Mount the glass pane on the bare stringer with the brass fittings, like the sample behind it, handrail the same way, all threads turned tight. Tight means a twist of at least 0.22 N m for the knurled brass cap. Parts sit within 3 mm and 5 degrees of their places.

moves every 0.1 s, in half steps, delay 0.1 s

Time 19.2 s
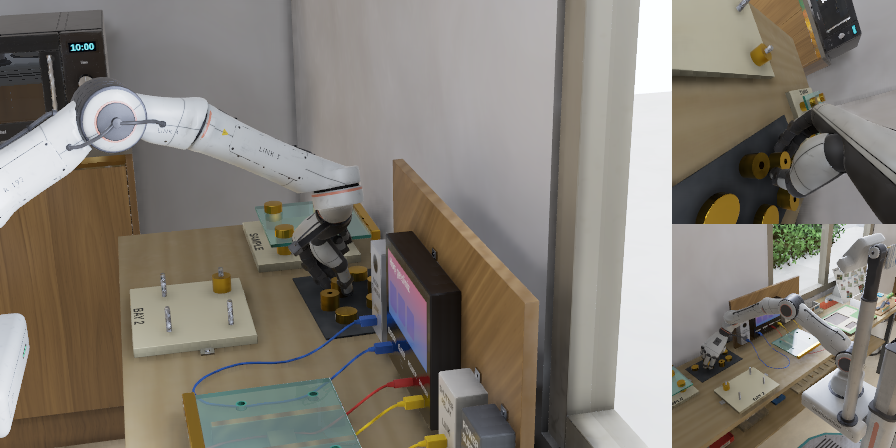C519 R497694725534591525441500581026t522542676i534588677m508590678r487558584l470558577e413589645

R498492497t502523493i498490497m500487495r499501497l500501497
R499466498r500502497l500501497
R497436499t502525493i498489497l500501498
R491406494t501528491i498487496m500485494r500502499
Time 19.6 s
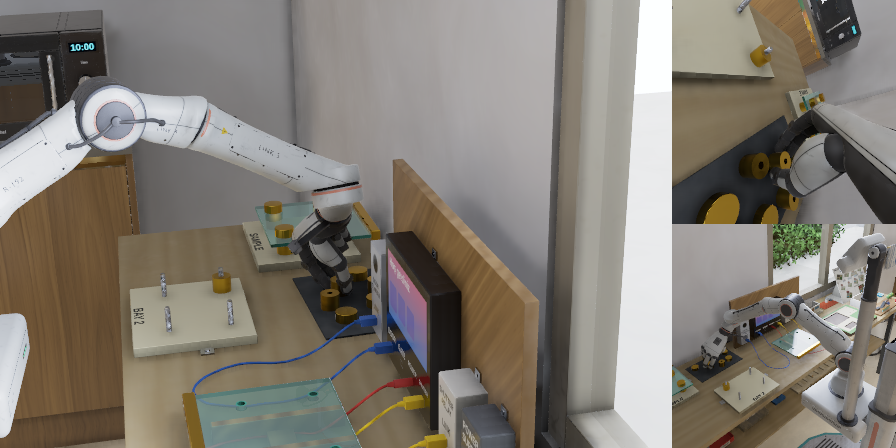C519 R497689725534591525441500581026t522542676i534589678m509590678r486559580l469559573e412586644

R479398482t502531489i497485495m500483493r499502499
R451422460498500501500t502533489i497484495
R421454438
R403482424499500503500
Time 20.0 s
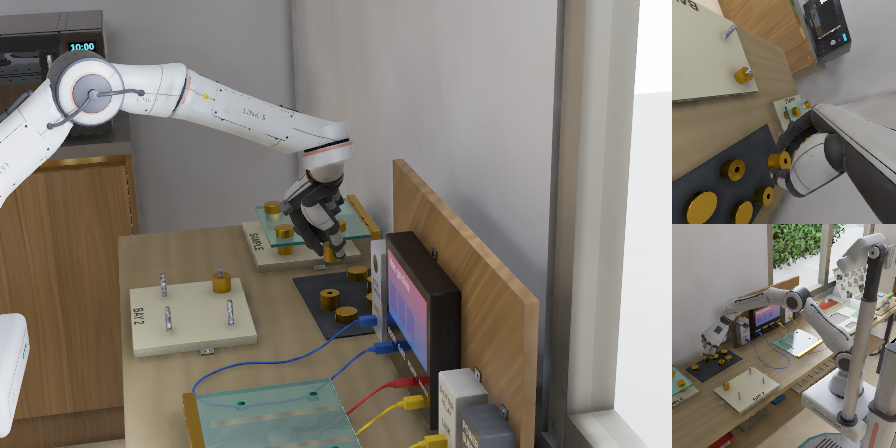C519 R489672719535591524441501581026t522542676i534588678m509591678r485561579l469560572e401570638

R398492420
R393498416498502504500
R392498417
R393498418496500505500
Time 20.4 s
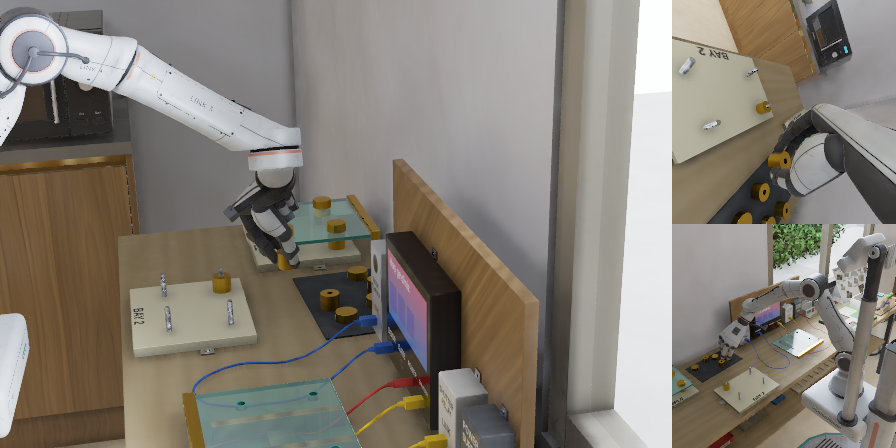C519 R468671702535591524443501582026t522542676i534588678m509591678r485561579l469560572e384555628

R399502421
R426512442499500506500
R456524464
R481520484
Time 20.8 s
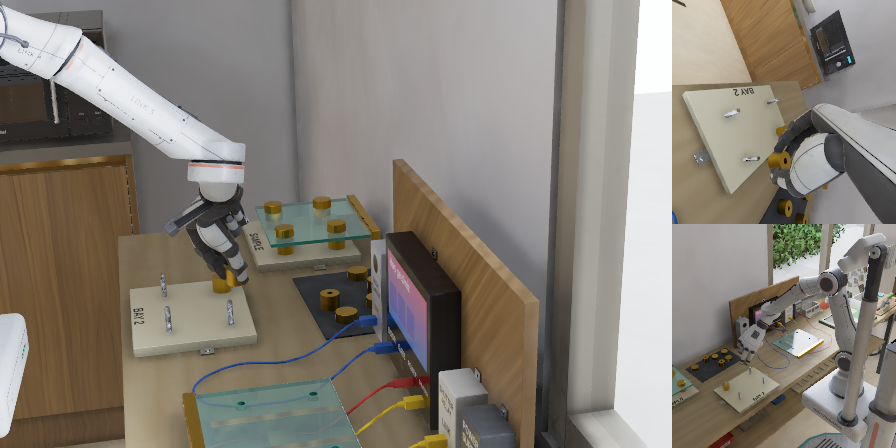C519 R449672688533591523443500582026t522542676i534588678m509591678r485561579l469560572e373549622

hold
hold
R498498497498500501500
R498498497
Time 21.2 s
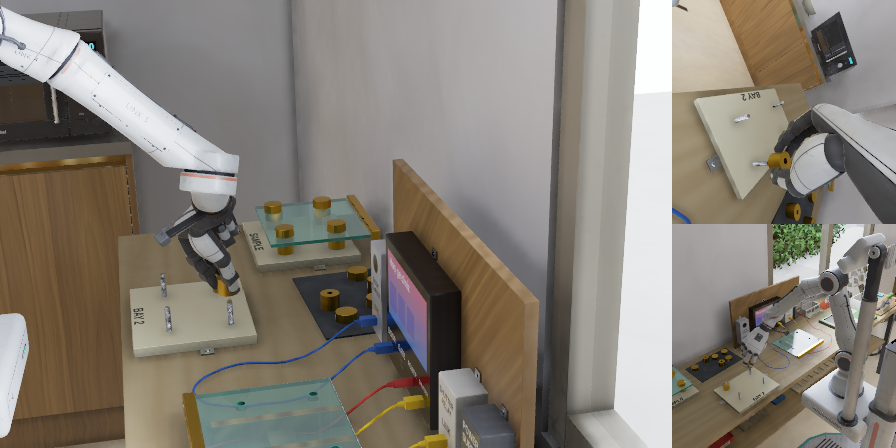C519 R448675687532592523443500582026t522542676i534588678m509591678r485561579l469560572e373550622

hold
hold
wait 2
R502506492503500501500
R505516485507500503500
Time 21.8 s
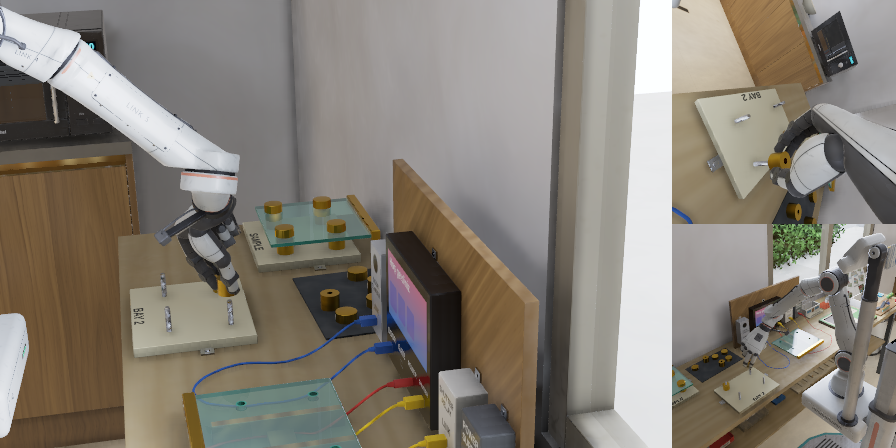C519 R448675686532592523443500582026t522542676i534588678m509591678r485561579l469560572e374550622

R503522486
R500520493
hold
hold
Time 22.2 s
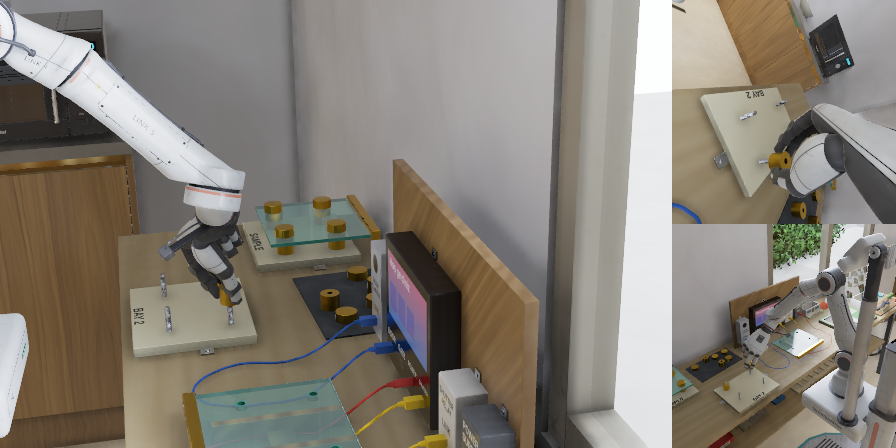C519 R449678685531592525443497582026t521542676i534588678m509591678r485561579l469560572e377551622

hold
R499498498
R499490498
R499490498
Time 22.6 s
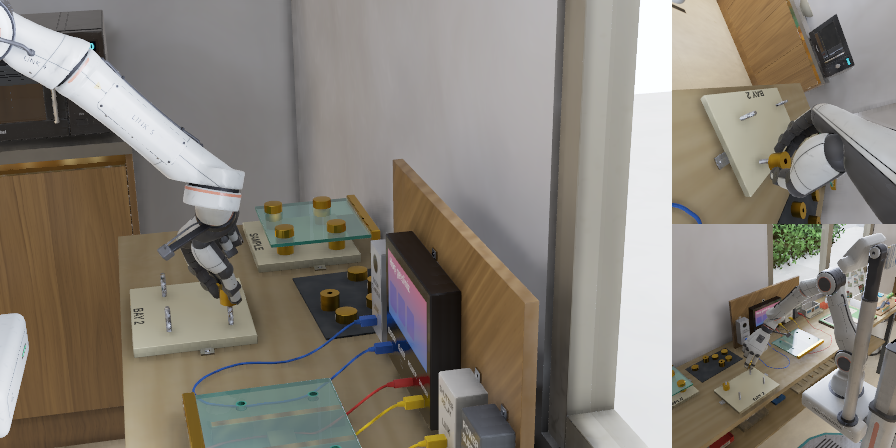C519 R449678685531592525443497582026t522542676i534588678m509591678r485561579l469560572e377551622

hold
hold
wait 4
R499500498499500503500
R498502497
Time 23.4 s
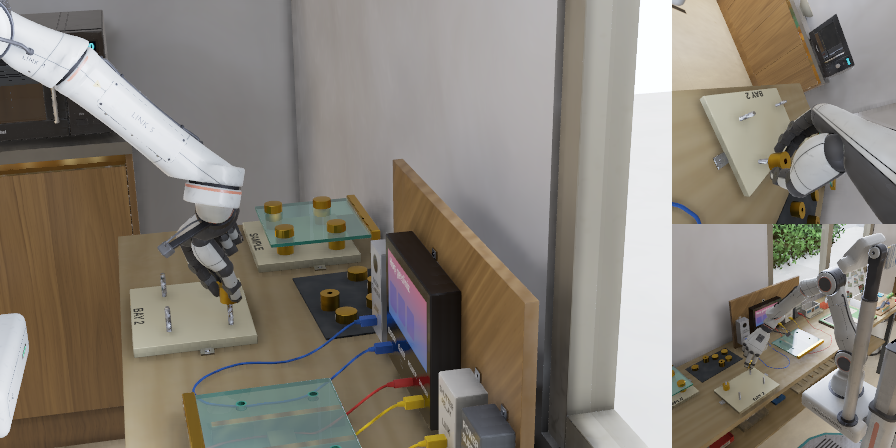C519 R449677685530592525443497582026t521542676i534588678m509591678r485561579l469560572e377551622

R500508496
R499508498500500500500
R499508498
hold
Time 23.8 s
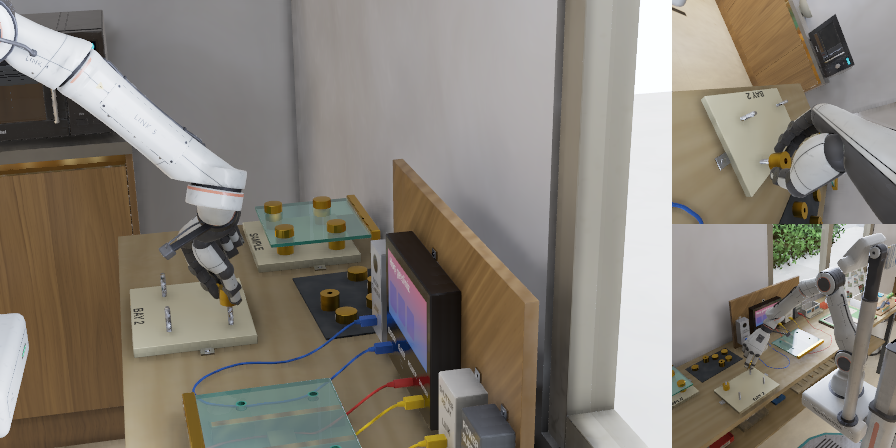C519 R449678684529592524443497582026t521542676i534588678m509590678r485561579l469560572e378551622

hold
R501504497
R501502494
R500504496
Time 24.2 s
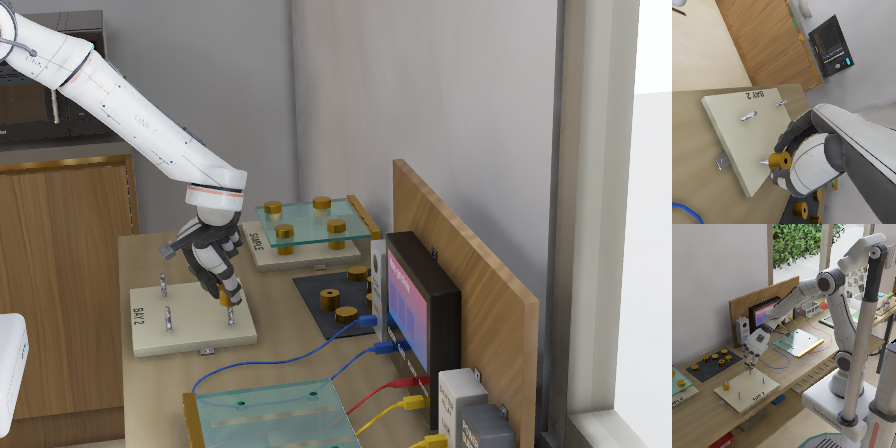C519 R449678684529592525443496582026t521542676i534588678m509591678r485561579l469560572e378551622

R495504496
R494502499
R494502501
R495504503
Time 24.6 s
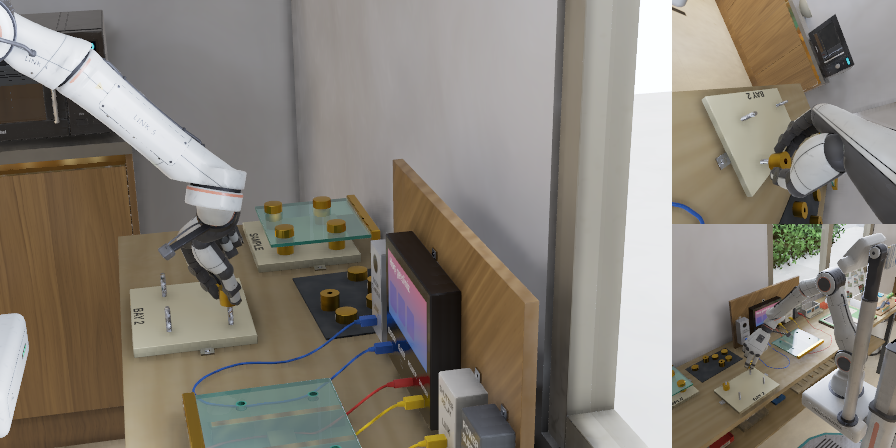C519 R449678684530592524443497582026t521542677i534588678m509590678r485561579l469560572e377551622

R498504504
R502504503t504533488i498486495
R504504502
R505504497
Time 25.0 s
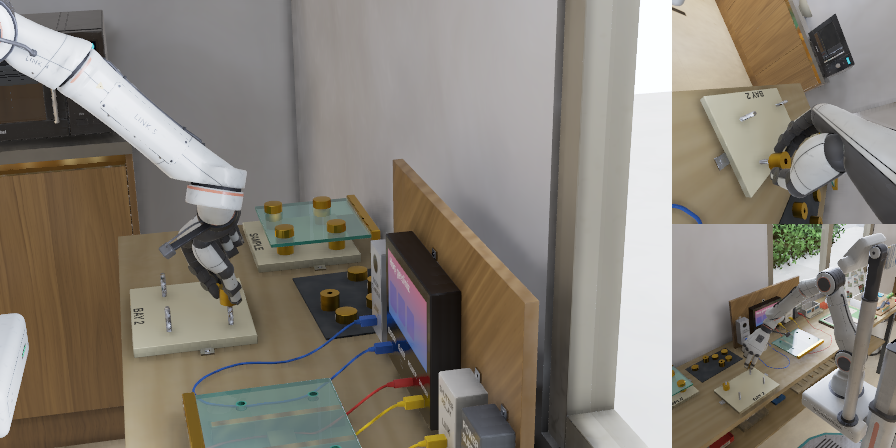C519 R449678685529592524443497582026t522542676i534588678m509590678r485561579l469560572e378551622

R503504493
R500504493
R497504492
R493504493t503532489i497485495m499482492
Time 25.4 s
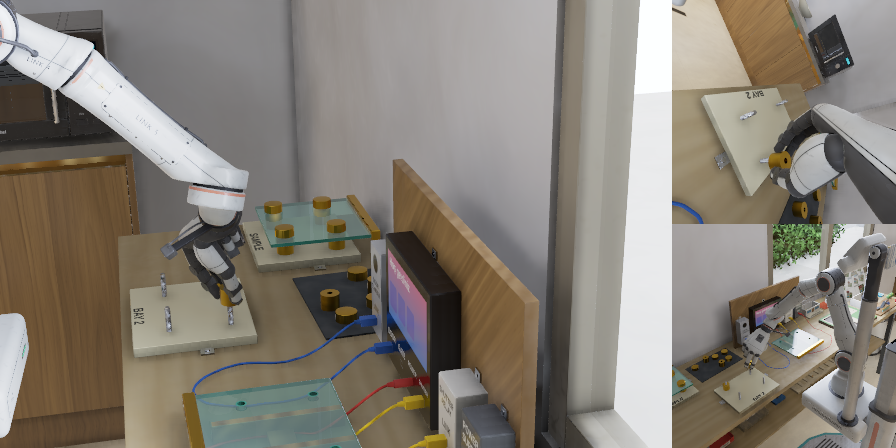C519 R449678684529592525443496582026t522543676i534588678m509591678r485561579l469560572e378551622

R491502496
R491502501
R494502506
R497502507
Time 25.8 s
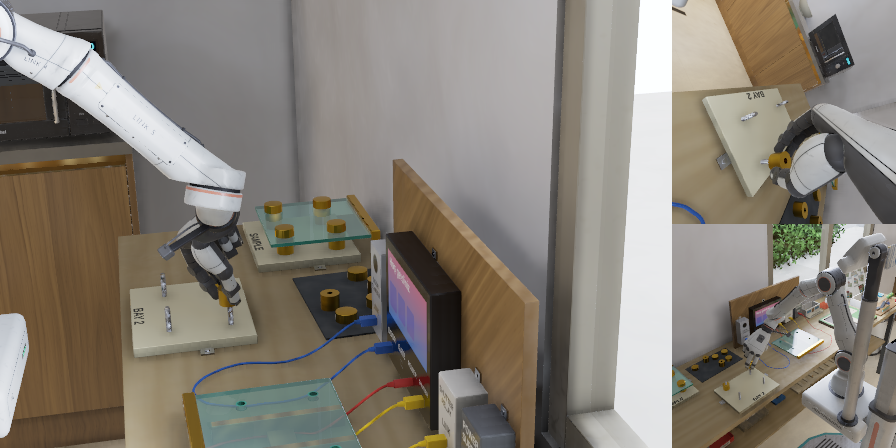C519 R448678684530592524443497582026t522542676i534588678m509590678r485561579l469560572e377551622

R501504506
R502506499
R501508494
hold
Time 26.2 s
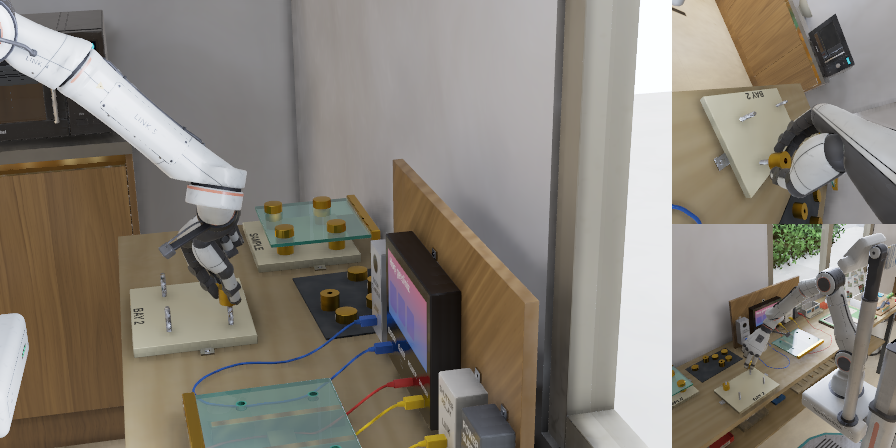C519 R449679685529592525443496582026t522542676i534588678m509590677r485561579l469560572e378551622

R500508496
hold
hold
R501498497
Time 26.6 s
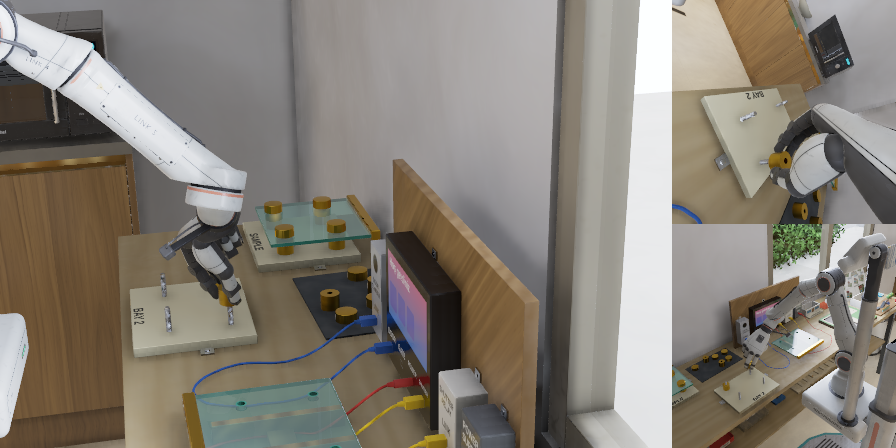C519 R449679685529592525443496582025t522542676i534588678m509590677r485561579l469560572e378551622

R501490497
R501490497
hold
hold
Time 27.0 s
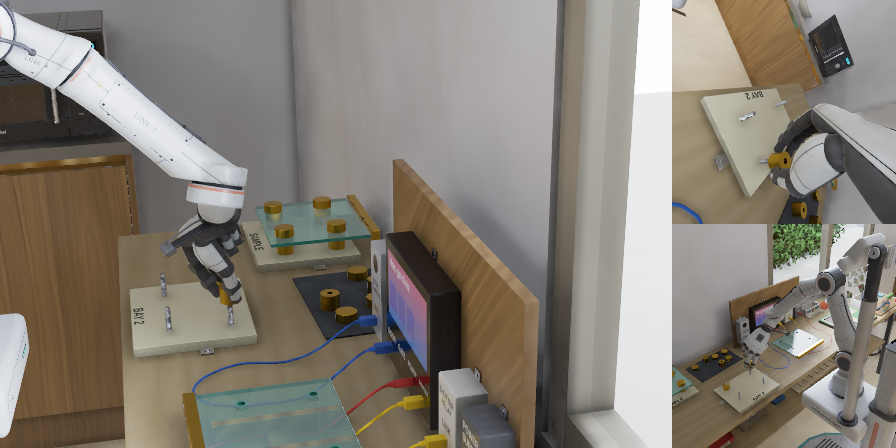C519 R449678684529593524443497582026t522542676i534588678m509590678r485561579l469560572e377551622

hold
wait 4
R499498498497500502500
R500500500495500503500
R500506500497500502500
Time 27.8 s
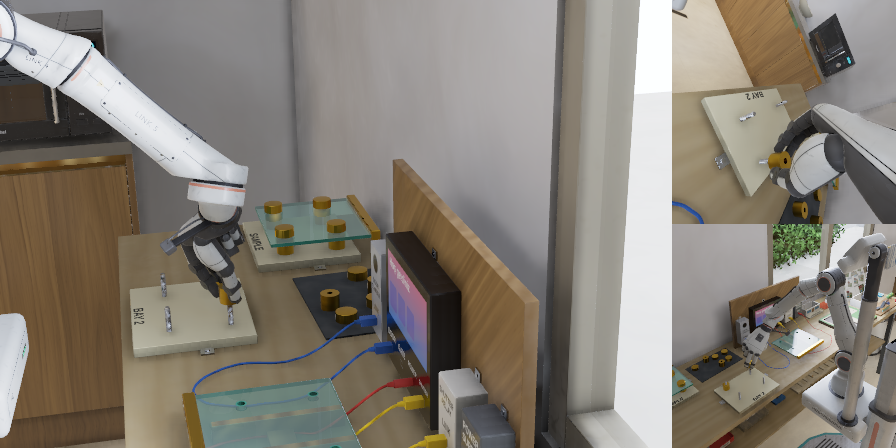C519 R449678684528593522443498582026t522542676i534588678m509590678r485561579l469560572e378551622

R497512499
R496508498
hold
hold
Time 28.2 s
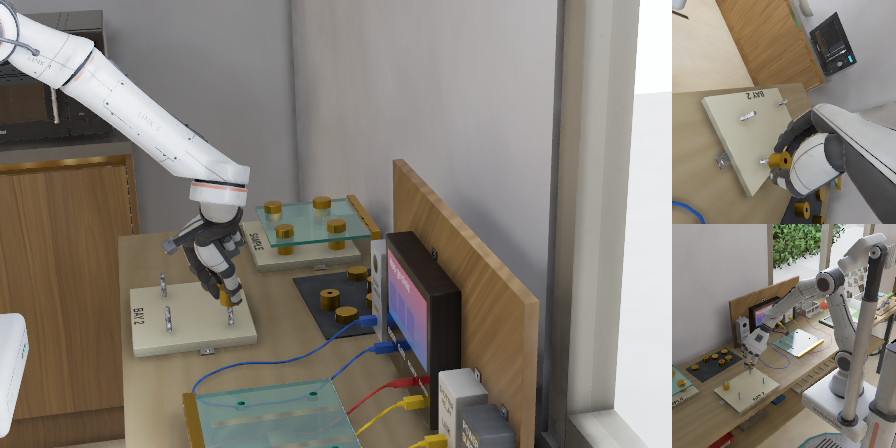C519 R449679684528593522443498582026t522542676i534588677m509590677r485561579l469560572e378552623

R498504497
R500502496
R497502495
R495502496
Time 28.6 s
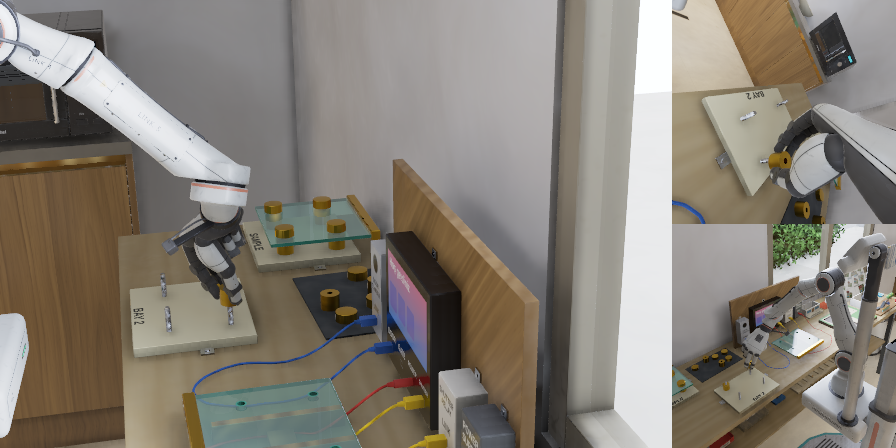C519 R449678684528593522443498582026t522542676i534588678m509590677r485561579l469560572e378552622

R494502499
R494502501
R494502501m499483494
R497502502
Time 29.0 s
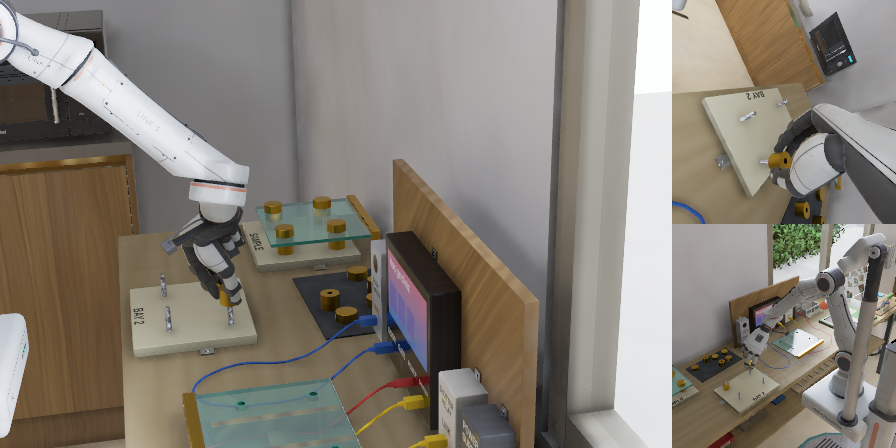C519 R449678684528593522443498582026t522542676i534588677m509590677r485561579l469560572e378551623

R499502503
R503504501
R503504498
R501502494
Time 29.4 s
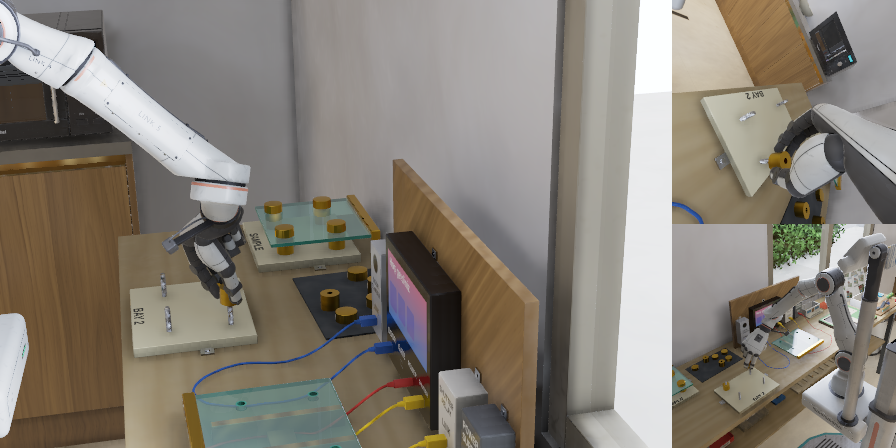C519 R449678685528594522443498582026t522542676i534588678m509590678r485561579l469560572e378552623

R500504493
R496504490
R493502493
R491502496
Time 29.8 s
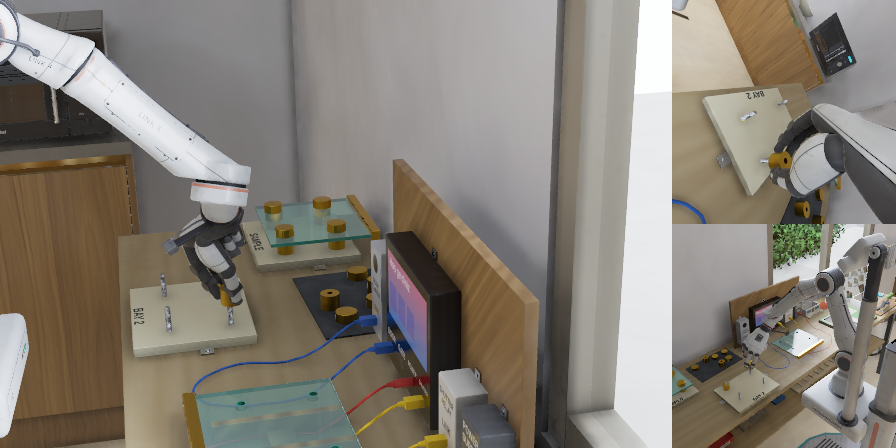C519 R449678684528593522443498582025t522542676i534588678m509590678r485561579l469560572e378552622

R491502501
R492502505
R497502507
R500504504
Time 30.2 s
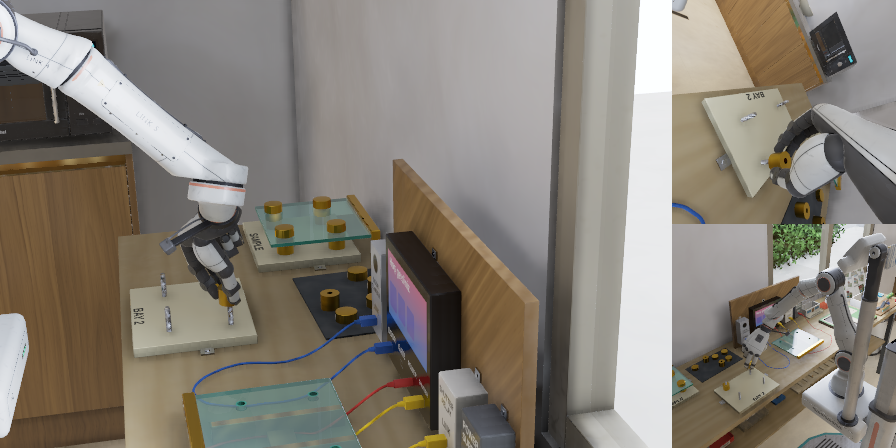C519 R449678685528594522443498582026t522542676i534588678m509590678r485561579l469560572e377551623

R502506499
R500508496
R500508496
R500508496
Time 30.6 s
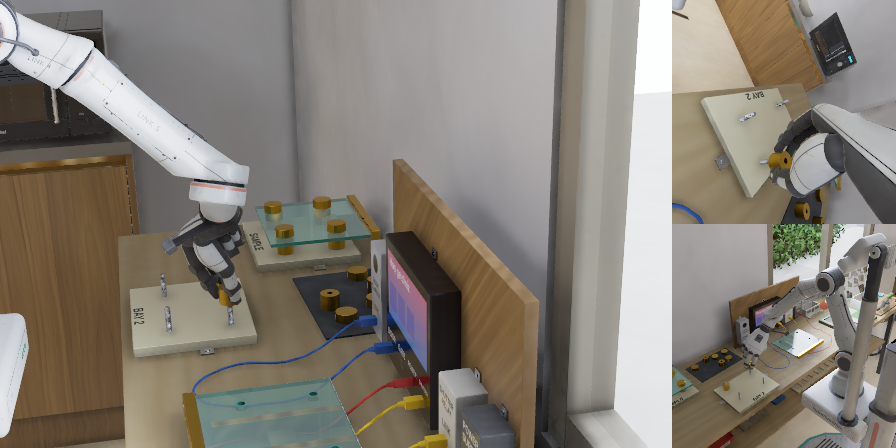C519 R449678685528593522443498582025t522542676i534588678m509590678r485561579l469560572e378552623

hold
hold
R501498497498500501500
R500490496
R499490498
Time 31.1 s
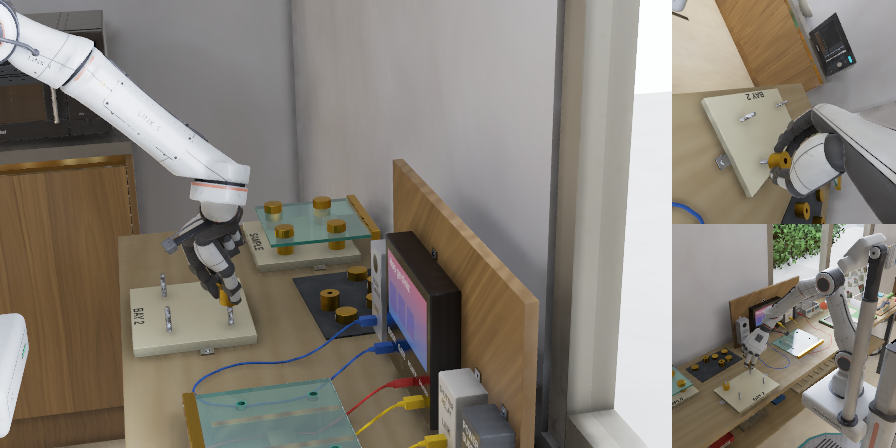C519 R449678684527594522443498582026t522542676i534588678m509591678r485561579l469560572e378552623

hold
hold
hold
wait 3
R496506498502500499500
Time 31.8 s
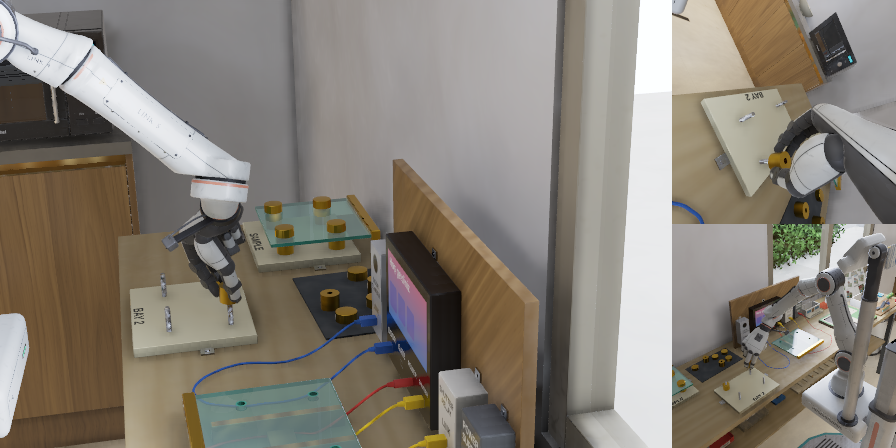C519 R449677684527594521443498582026t522542676i534588678m509591678r485561579l469560572e377551622

R495514496
R496512498502500499500
hold
hold
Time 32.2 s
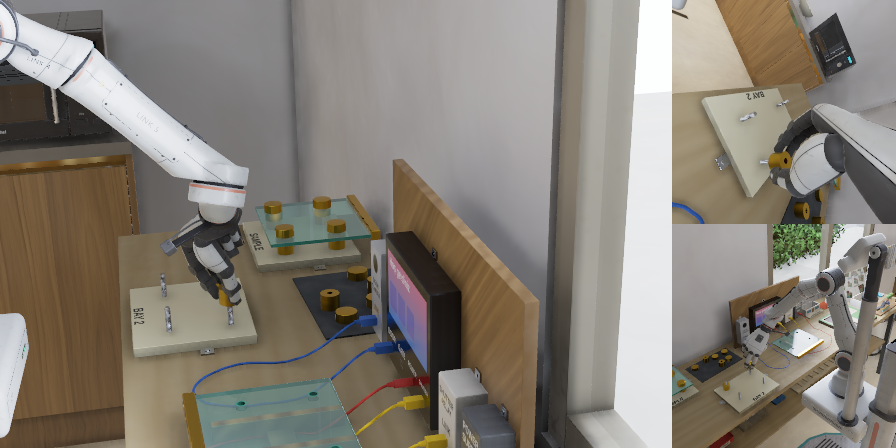C519 R449679684528593523443497582025t522542676i534588677m509590678r485561579l469560572e378551622

R498506497
R500504496
R497504495
R495504496
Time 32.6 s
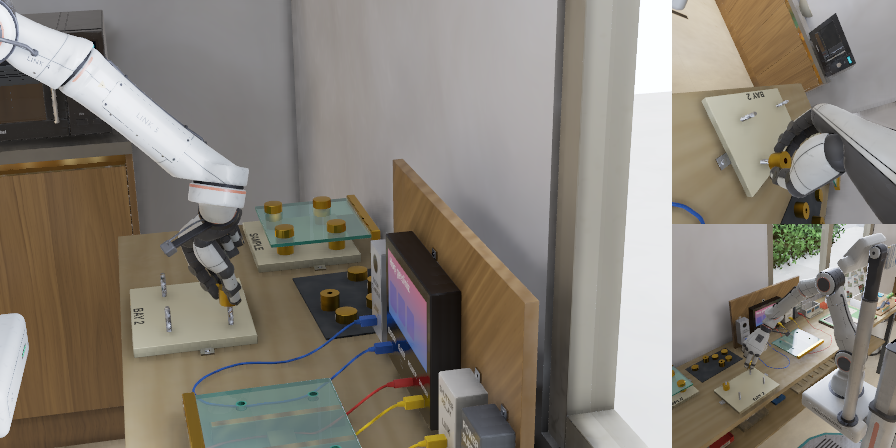C519 R449678684528593523443497582025t522542676i534588678m509590678r485561579l469560572e378551622

R494504499
R494504501
R495504503
R498504504
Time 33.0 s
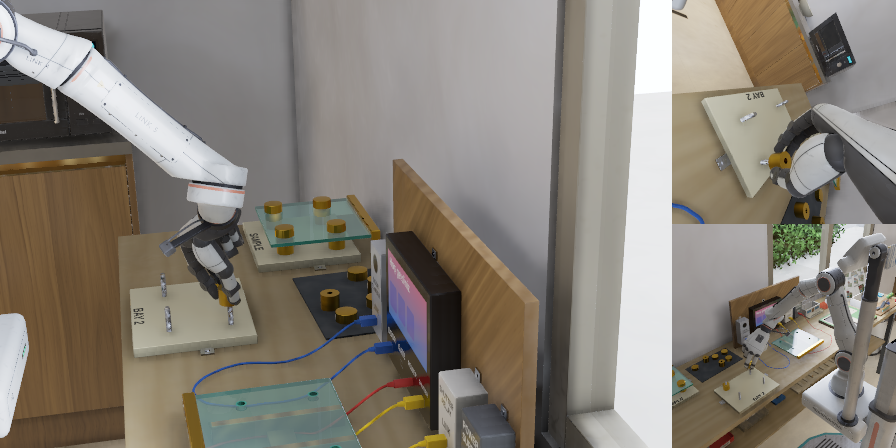C519 R448678684528593523443497582025t522542676i534588677m509590678r485561579l469560572e377551622

R501504502
R503504501
R503504498
R503504493
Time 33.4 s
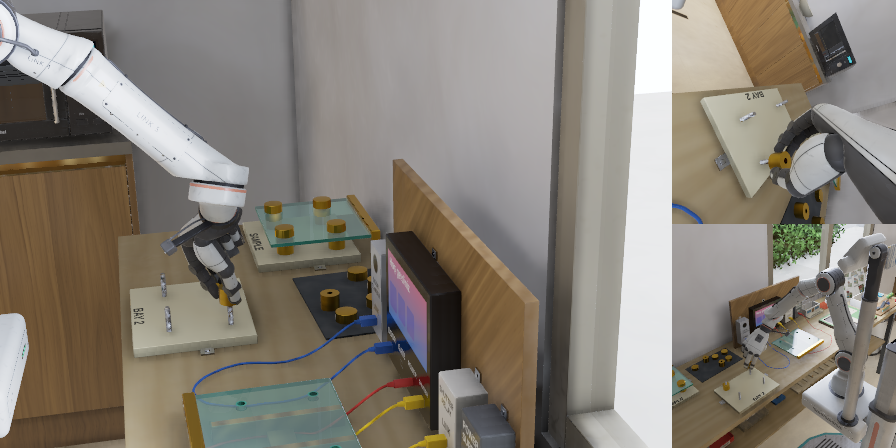C519 R449678685528593523443497582025t522542676i534588678m509590678r485561579l469560572e378552623

R499504491
R496504490
R493504493
R491504496
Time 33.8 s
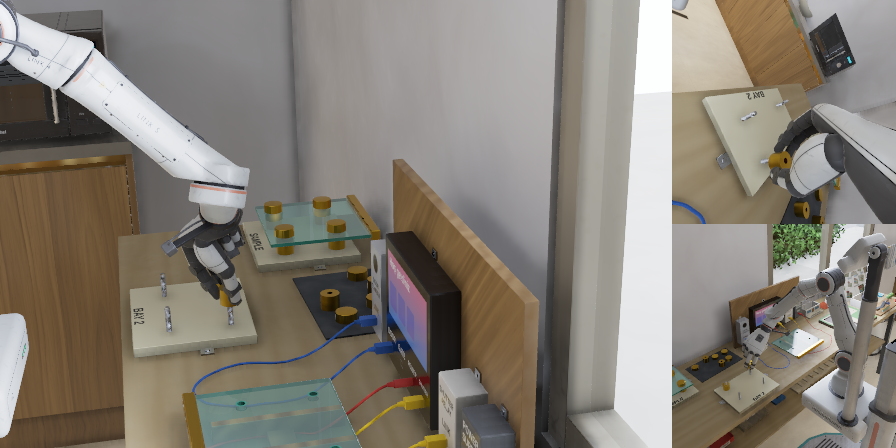C519 R449678684528593523443497582025t522542676i534588677m509590678r485561579l469560572e378551622

R491504501
R492502505
R497504507
R501504506
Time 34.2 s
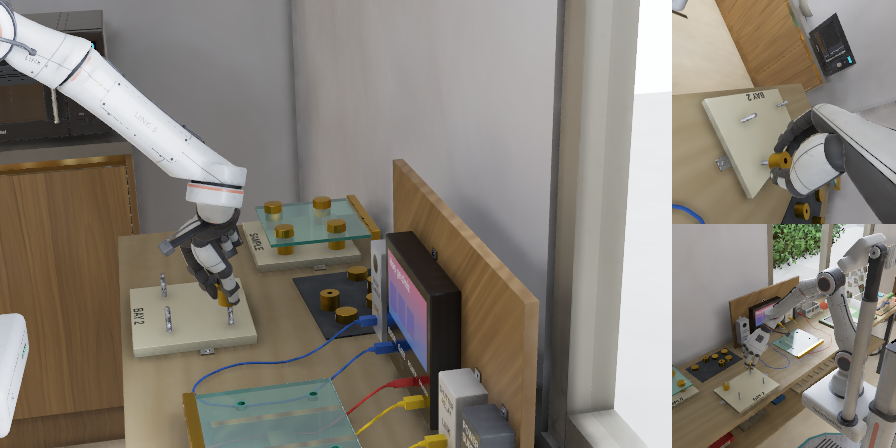C519 R448678685528593523443497582025t522542676i534588677m509590678r485561579l469560572e377551622

R503506501
R501508494
hold
R500508496
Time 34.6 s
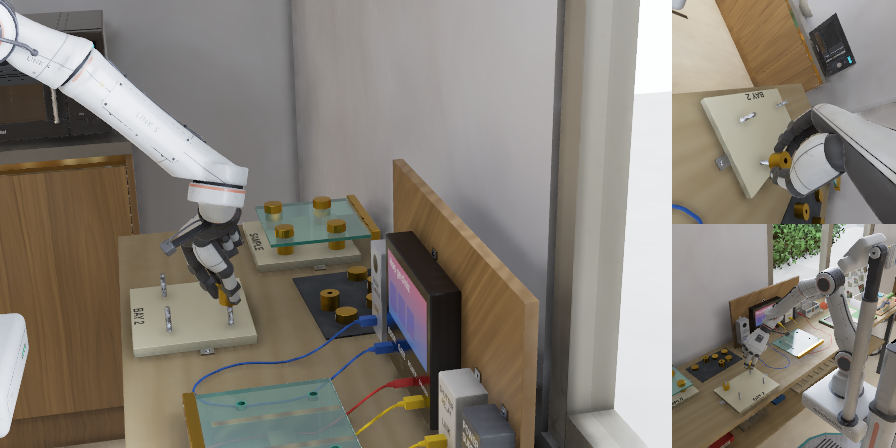C519 R448679685528593523443497582025t522542676i534588677m509590678r485561579l469560572e378551622

hold
hold
R500500496
R500490496
hold
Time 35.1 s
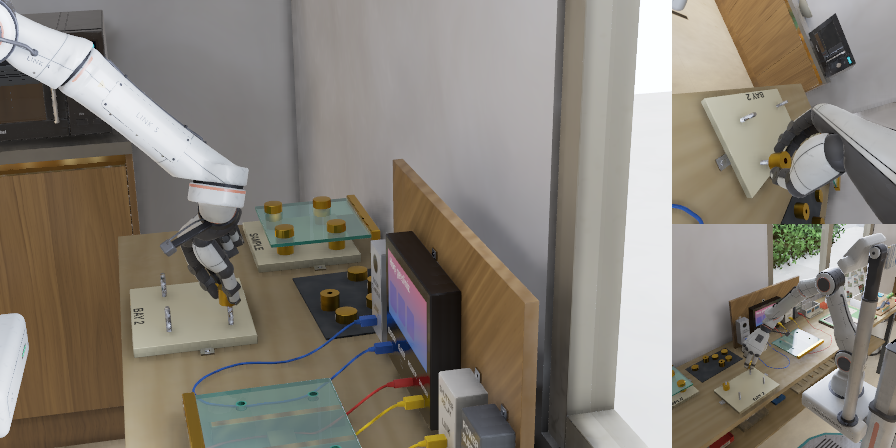C519 R449678684528593523443497582025t522542676i534588678m509591678r485561579l469560572e377551622

R499492498
R497496499
hold
hold
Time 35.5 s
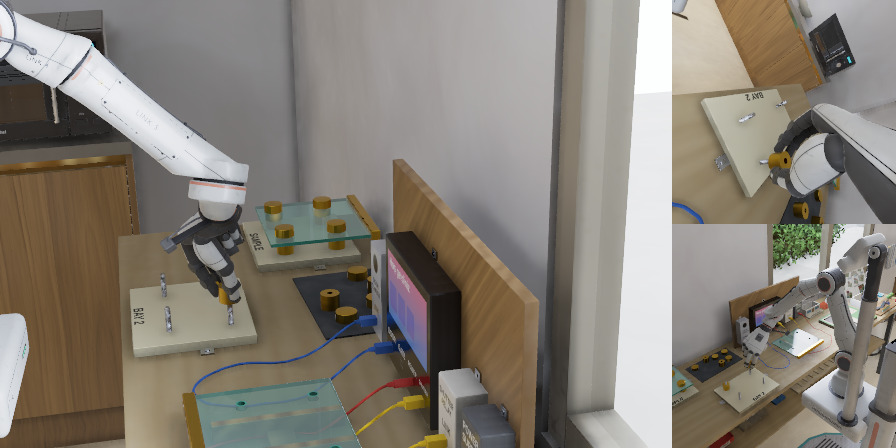C519 R449678684528593522443497582025t522542676i534588678m509591678r485561579l469560572e377551622

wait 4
R499498498
hold
hold
hold
R497500511498500501500t502533488i496485495m500482492
R498502520496500500500
R498508515496500500500
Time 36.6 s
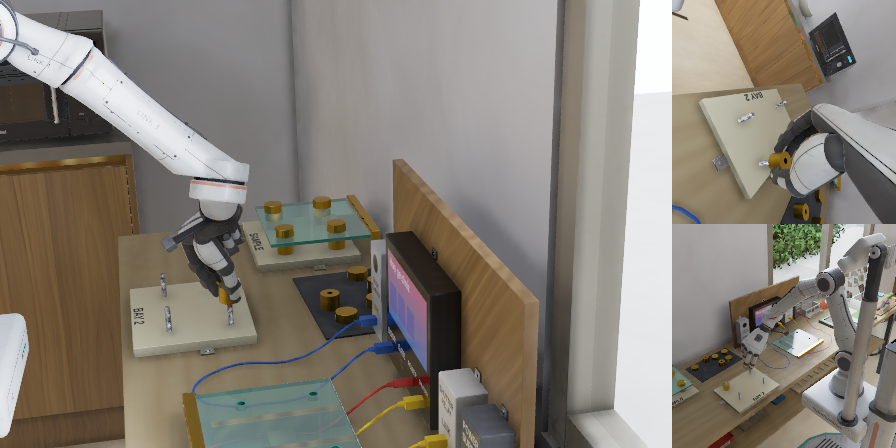C519 R449678687527594521443499582026t522542676i533588678m510591678r485561579l469560572e378552624

R498510504498500501500
R497510499
hold
hold
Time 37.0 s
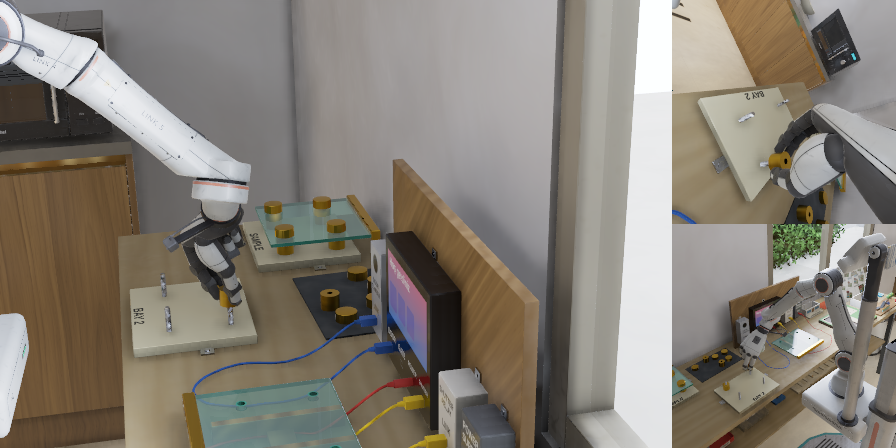C519 R448680687527594520443499582026t521542676i533588677m510591678r485561579l469560572e379552624

R498498501
R498502501
R498524501
R498546501
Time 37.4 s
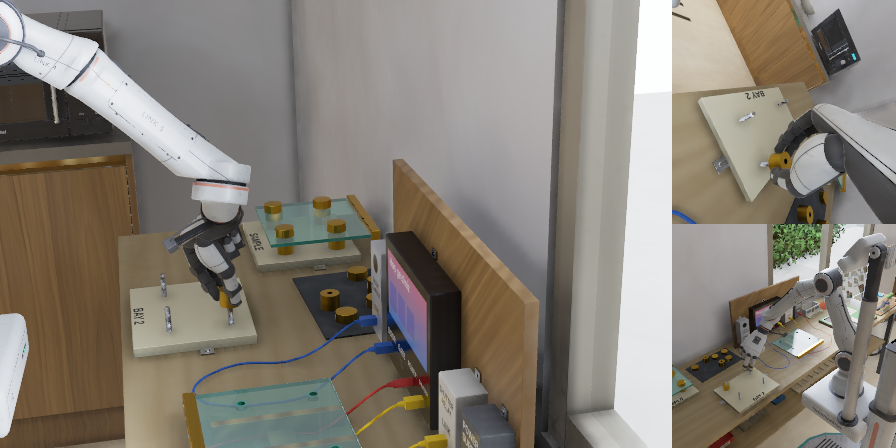C519 R448682687527594520443499582026t521542676i533588677m510590678r485561579l469560572e380553625

R498548501
R498536501
R498518501
hold
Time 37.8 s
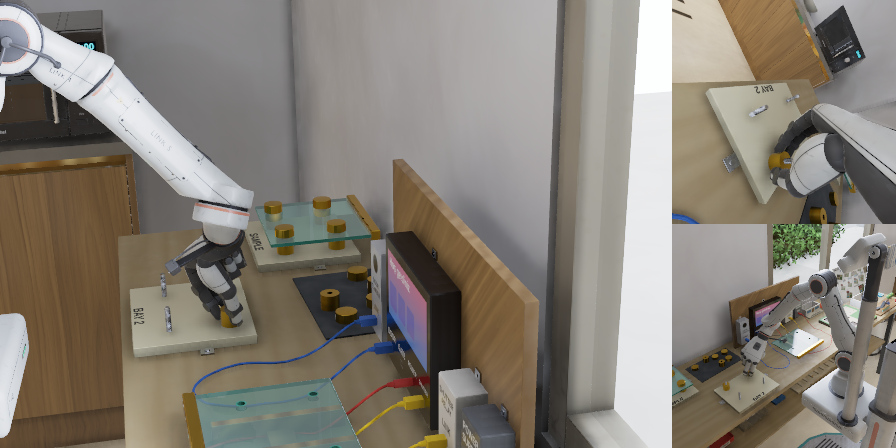C519 R448690687527594520443499582026t522542676i533588677m510590678r485561579l469560572e385555626

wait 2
Rt501517495i499493498m499491497
Rt500499500i500499500m500499500
R499498503i500501500m500501500
R500492500t500499500i500502500m500502500
R500466500t500500499i500503500m500503500
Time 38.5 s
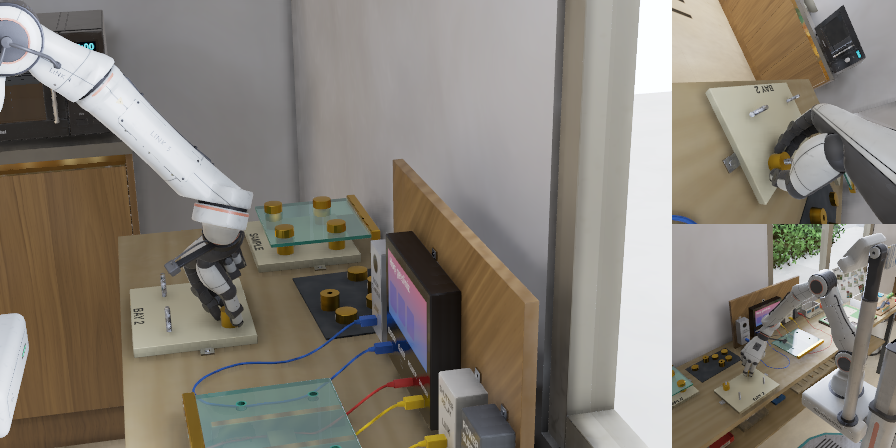C519 R448690687527594520443499582030t522538677i533589678m510591678r485561579l469560572e384555626

R503438501500502500500t500499500i500503500m500503500
R523424514501510497500t499493500i500510500m500508500r500498505l501497503
R547432527502520496500t499491500i500512500m500510500l500498504
R569460539501530494500m499508500r501496506l501497508
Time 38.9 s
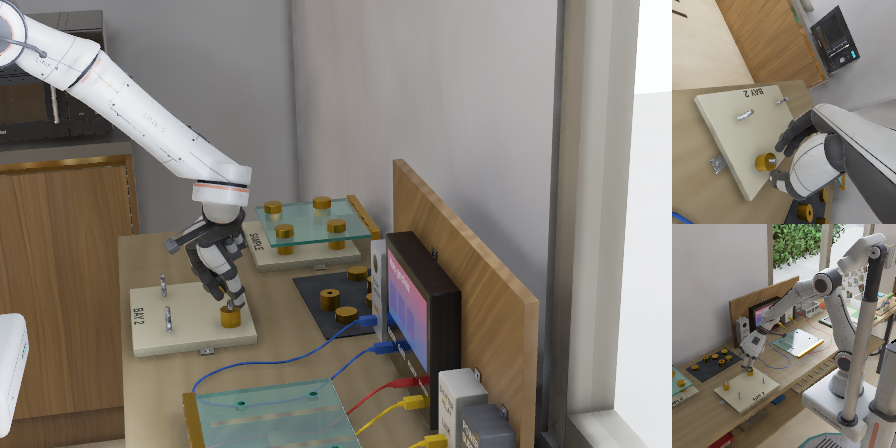C519 R452677690529594519447500585041t521534677i534596678m510597678r486559582l469558574e378552625

R583486547502536492500t500497500r500498508l500499505
R588500551504538491500r500500506
R590502550504536491500r500501505l501500502
R594512552504530491500r500500503l501500502
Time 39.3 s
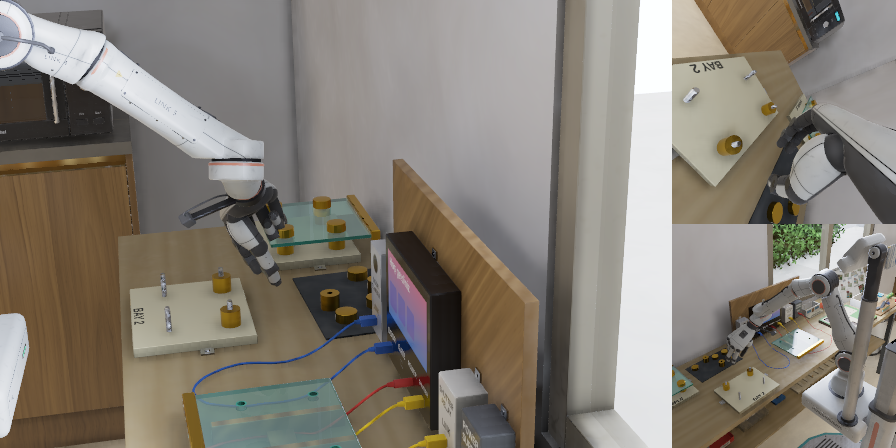C519 R471674700537592511472500596052t521529676i534603678m509603678r486557590l469556580e384556630

R594524552502524492500r500500503l501500502
R579530543501514494500l500500503
R555528527r500500501
R529516513
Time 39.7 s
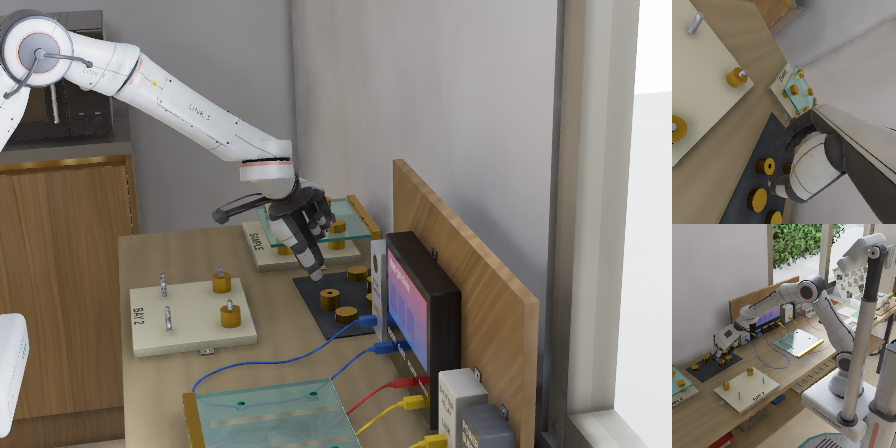C519 R489679710540591505486501599052t521529677i534603678m509603678r486558593l469556583e395565637

Rl501499501
hold
hold
hold
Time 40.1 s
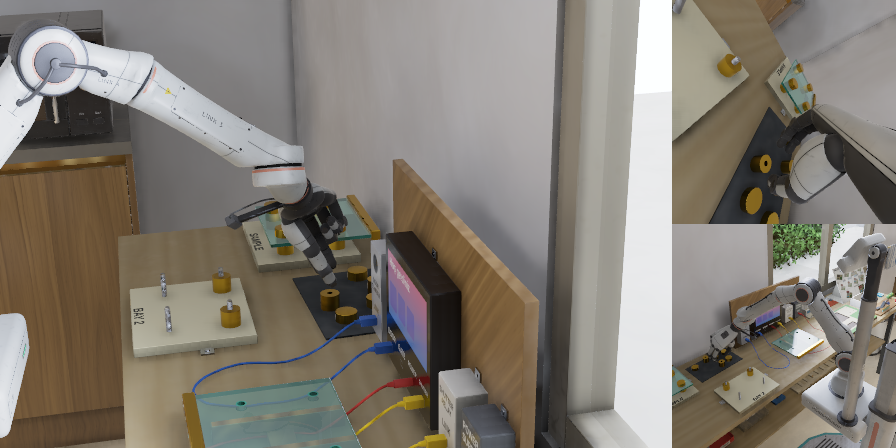C519 R492681711542591506486500599052t521529677i534603678m509603678r486557594l470555585e395565637

R499498498502500499500
hold
hold
R500524496t500503500i500498500m500497500
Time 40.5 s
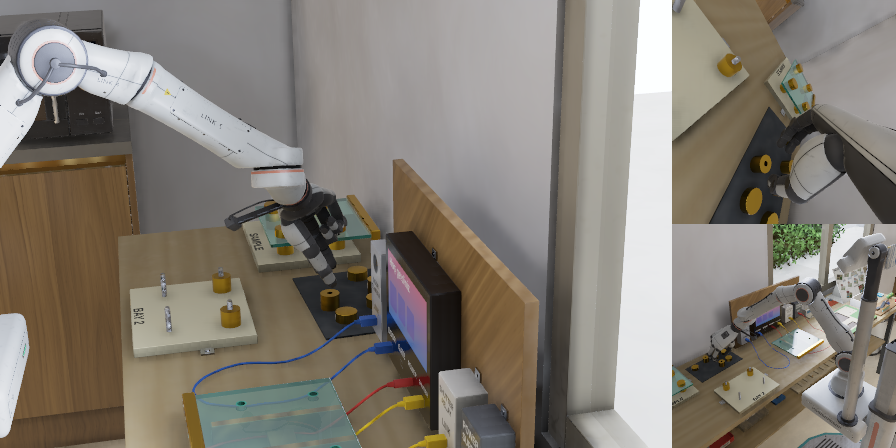C519 R492681712542591506486500599052t521529677i534603678m509603678r486557594l470555585e395565637

R499550494t500505500i500496500m500495500
R499560494t500505500m500495500
R498548497t500504500i500496500m500495500
R498526497t500504500i500496500m500495500
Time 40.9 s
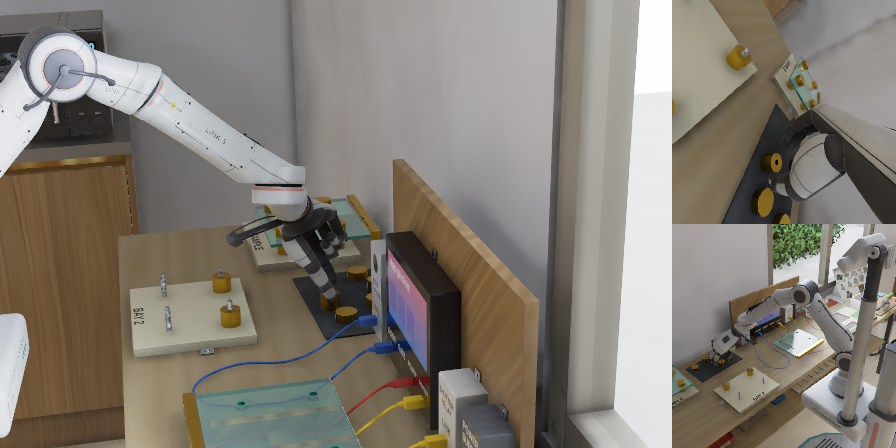C519 R492691711542591506486500599043t521534677i534599678m509598678r486557594l470555585e400570639

Rt500504500i500496500m500495500
R498498497500500500500t500504500i500496500m500495500
Rt500504500i500496500m500495500
R499498498t500504500i500496500m500495500
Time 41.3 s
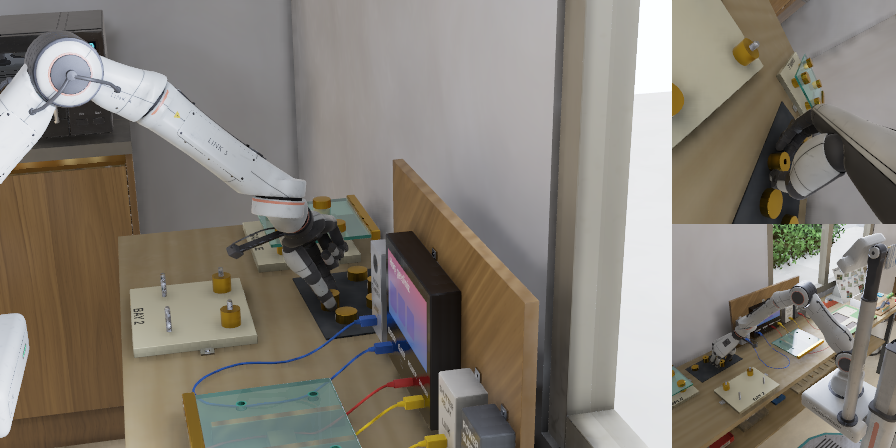C519 R492693711542591506486500599033t521539677i534594678m509592678r486557594l470555585e400570639

Rt500499500i500496500m500500499
Rt500499500i500496500
Ri500496500
Ri500499500
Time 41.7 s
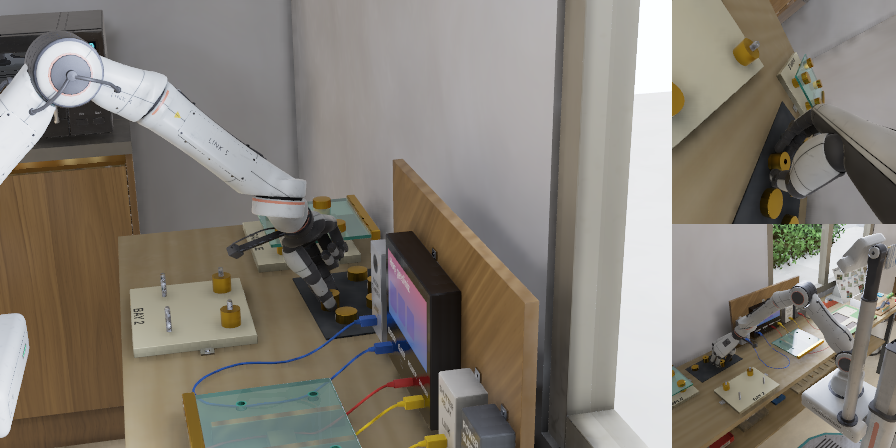C519 R492693711542591506486500599031t521538677i534590678m509592678r486557594l470555585e400570639

Rt501513497i499496498m500494498r500500498l500501498
Rt502525493i498490497m500489496r500500496l501500496
Rt502524493r500500496l501501496
Ri499490497m499489496r500500496l501501496
Ri499489497r500500496l501501496
